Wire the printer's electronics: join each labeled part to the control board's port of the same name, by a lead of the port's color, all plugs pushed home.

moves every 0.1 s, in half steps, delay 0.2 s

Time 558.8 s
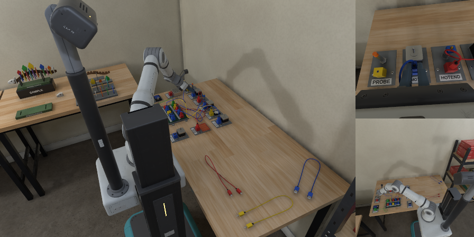C536 R511713621566570527538500407011e460611536

R501524498
hold
hold
hold
R499518498
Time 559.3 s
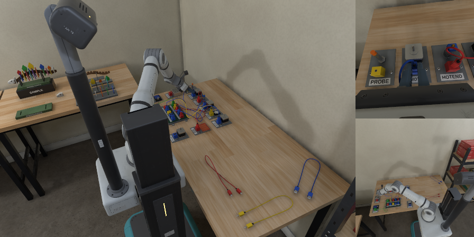C536 R511715621566570527538501407011e460612537

R499520498
hold
hold
R499510498
R499502498499500504510
R499500498499500504509
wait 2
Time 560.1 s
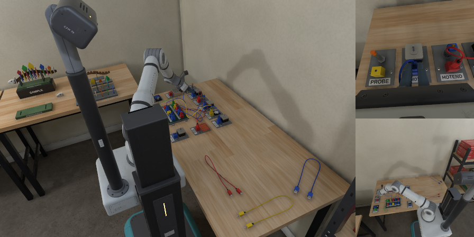C536 R511715620566570527538501407018e460612536

R498498499
R485484493
R471466487
R454448480
R450442479498500499506
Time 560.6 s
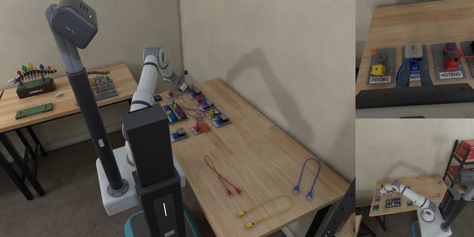C536 R508712619565571527538501407020e458608535

R465460485
R485486493500500500500
hold
hold
hold
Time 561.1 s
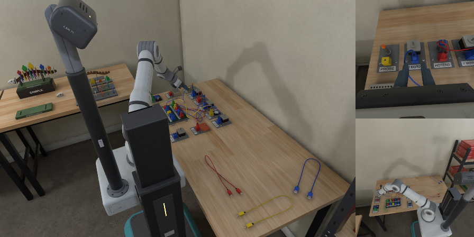C536 R501704616565571527538500408026e454601531

hold
hold
hold
hold
hold
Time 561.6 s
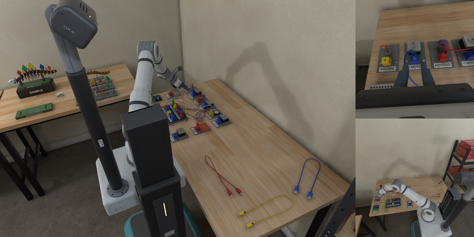C536 R501704616565571527538500408026e454601532

R490482497
R482466490
R474448482497494497500
R474446469491488495500
R487456446481482494500
R505474420473476492500
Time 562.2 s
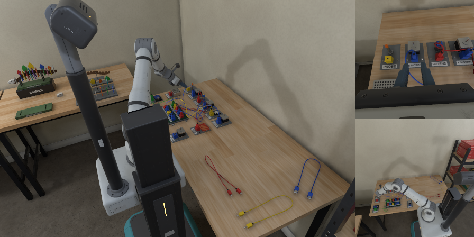C536 R497695613566570528542497409026e451593527

R525486397464472489500
R535494379457468489500
R538496367453468490500
R541498364452468492500
R541500364452468492500
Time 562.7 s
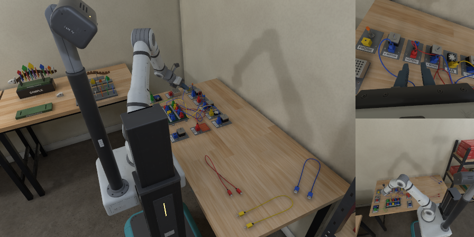C536 R502691586565573522561466429026e454579513

R541500364454468494500
R540500362455470497500
R540500362457472497500
R540502362458474500500
R541504364458474502500
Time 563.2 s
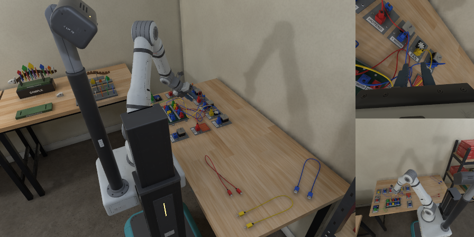C536 R512691550564576510574441468026e460568498

R541502364460476502500
R539502364463480505500
R537504363464482508500
R540510362464484508500
R541522366463486512500
